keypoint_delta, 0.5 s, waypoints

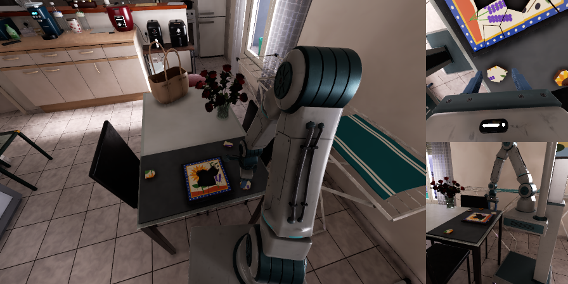R 138 672 384, -1 100 0, 6 0 100, 67. Base. Camera 1490, 0 74 68, 100 0 0

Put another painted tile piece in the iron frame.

R520516498497500501508500500 B500500500
